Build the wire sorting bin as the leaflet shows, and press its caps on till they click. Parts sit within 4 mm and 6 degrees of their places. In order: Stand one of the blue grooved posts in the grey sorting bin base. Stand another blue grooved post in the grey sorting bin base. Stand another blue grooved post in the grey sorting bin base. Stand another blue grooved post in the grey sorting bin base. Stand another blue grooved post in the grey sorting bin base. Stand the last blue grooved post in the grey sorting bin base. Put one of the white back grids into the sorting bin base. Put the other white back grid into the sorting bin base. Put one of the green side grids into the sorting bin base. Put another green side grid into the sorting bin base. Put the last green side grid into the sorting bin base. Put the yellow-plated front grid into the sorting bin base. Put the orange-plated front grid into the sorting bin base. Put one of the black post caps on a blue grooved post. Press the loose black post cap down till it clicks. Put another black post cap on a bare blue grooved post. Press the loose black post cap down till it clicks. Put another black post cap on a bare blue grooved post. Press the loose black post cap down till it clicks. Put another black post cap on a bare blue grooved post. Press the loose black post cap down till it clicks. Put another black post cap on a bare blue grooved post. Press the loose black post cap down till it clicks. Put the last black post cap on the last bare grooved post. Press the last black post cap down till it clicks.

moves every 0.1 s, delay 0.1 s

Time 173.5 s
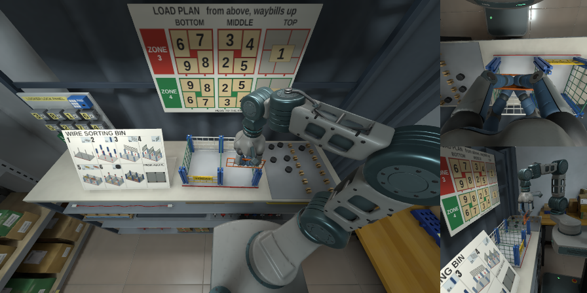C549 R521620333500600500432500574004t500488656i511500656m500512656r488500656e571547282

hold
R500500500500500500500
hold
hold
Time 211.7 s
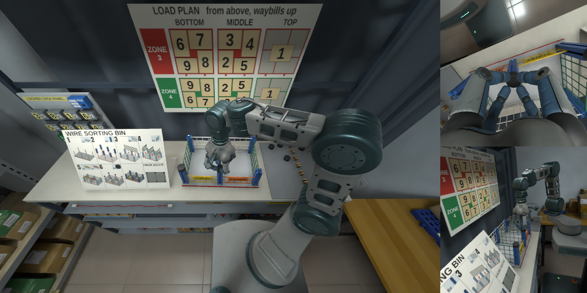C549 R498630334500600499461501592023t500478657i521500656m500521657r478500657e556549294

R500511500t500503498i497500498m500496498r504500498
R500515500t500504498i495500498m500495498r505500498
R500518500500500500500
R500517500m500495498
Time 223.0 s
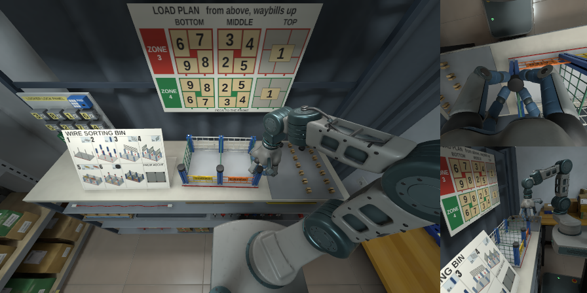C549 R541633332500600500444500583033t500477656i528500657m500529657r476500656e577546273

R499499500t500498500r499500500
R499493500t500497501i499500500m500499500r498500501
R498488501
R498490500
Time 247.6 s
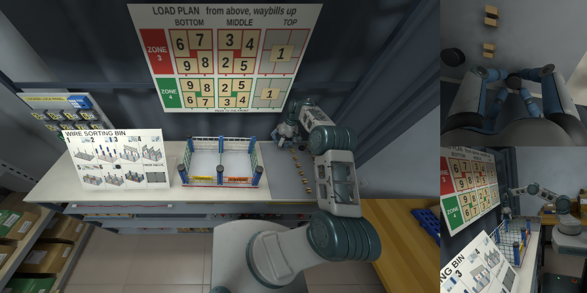C549 R591664395500600500416500555040t500471657i530500657m500530657r470500657e584583325

Rt500505500i496500500m500496500r504500500
Ri496500500m500496500r504500500
Rt500499500m500501500r504500500
Rt500503498i497500498m500496498r504500498
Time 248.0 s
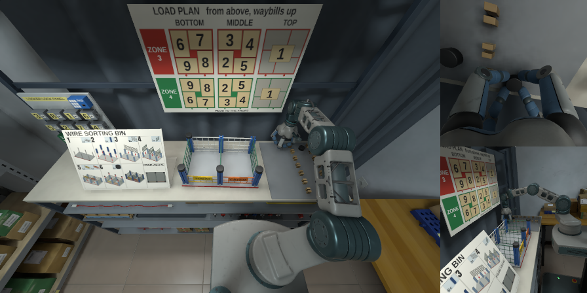C549 R591665396500600500416500554031t500476658i526500657m500526658r475500657e584584326

R500499499t500508496i490500495m500489495r510500495
R500488499t500512495i484500492m500482492r516500492
R500476498t500512495i483500492m500482492r517500492
R500466491
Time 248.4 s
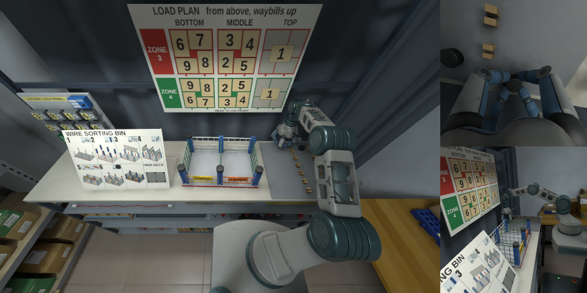C549 R591664395500600500416500554029t500478657i524500656m500525657r476500657e584583325

R499463480
R493471467e498477465
R484483459e495480459
R470485466
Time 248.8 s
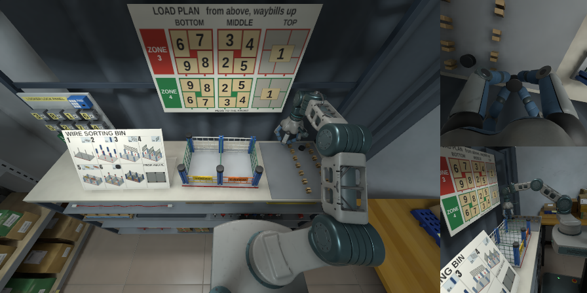C549 R590650387500600500416500554028t500478657i524500656m500525657r477500656e584574316

R457480479
R450478487
R449476489
R450476490
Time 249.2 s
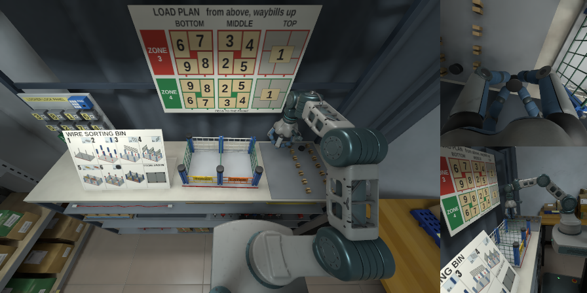C549 R574643377501600500416500554028t500478657i524500656m500525657r477500656e577567305

R450477493e482495497
R449480496
R448481498
R447482501
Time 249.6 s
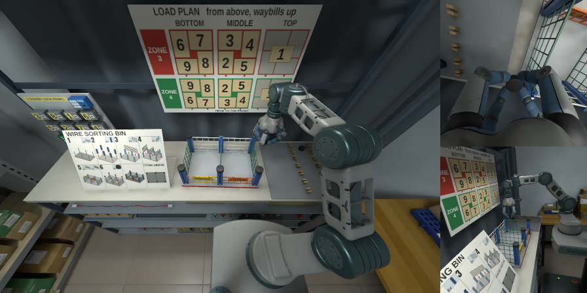C549 R552633374500600500416500554028t500478657i524500656m500525657r477500656e569563304

R447483505
R447485508
R447488511
R447489513
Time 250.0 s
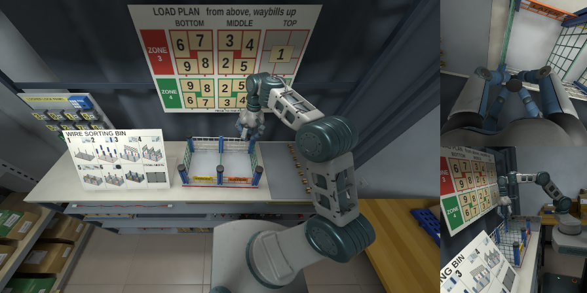C549 R530626376500600500416500554028t500478657i524500656m500525657r477500656e559563310

R448490514
R450497514
R455505512
R471514508
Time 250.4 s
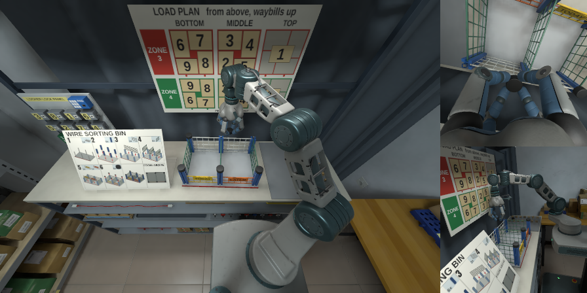C549 R506622382500600499416501554028t500478657i524500656m500525657r477500656e543568324

R487518503e493487503
R498513501
hold
hold
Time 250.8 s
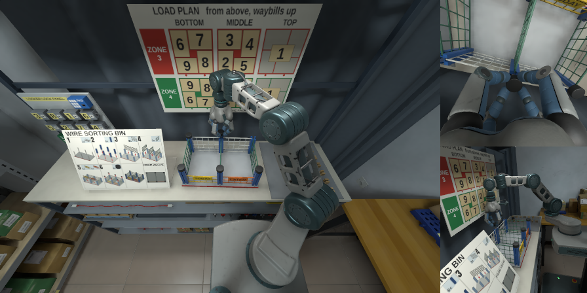C549 R500628384500600499416501554028t500478657i524500656m500525657r477500656e541564325

hold
hold
hold
hold
R501504499
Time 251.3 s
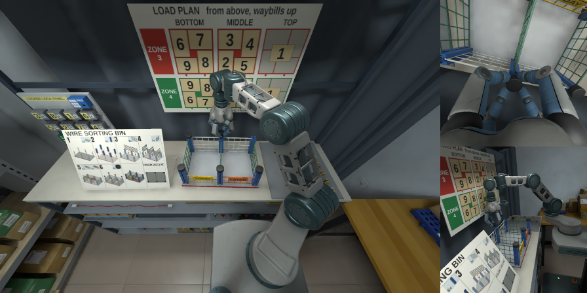C549 R500628384500600500416500554028t500478657i524500656m500525657r477500656e541564325

R501508498
R501510499
R500509500
R500507500
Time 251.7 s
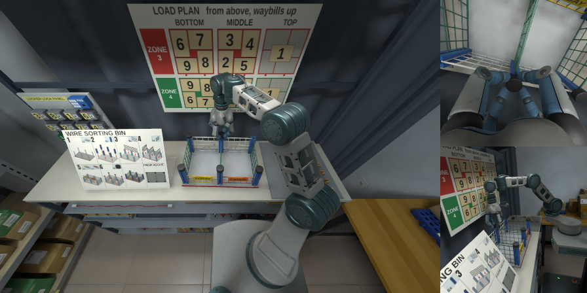C549 R500631383500600500416500554028t500478657i524500656m500525657r477500656e541564324

R500506500t500507497i488501495m500486494r512501495
Rt500503499i496500498m500495498r504500498
Rt500499500i501500500m500501500r499500500
Rt500497500i503500500m500503500r497500500
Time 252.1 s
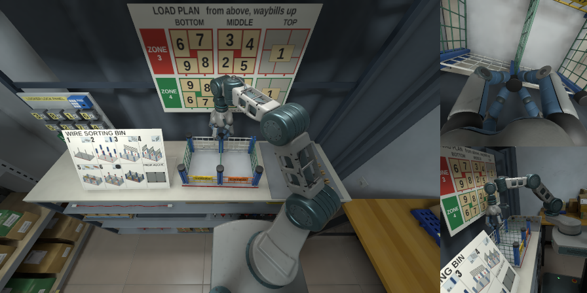C549 R500633383500600500416500554029t500477657i525500656m500525657r476500657e541565324

Rm500503500
hold
R500499500t500498500m500500499r499500500
R499493500501500500500t500497500m500500501r498500500
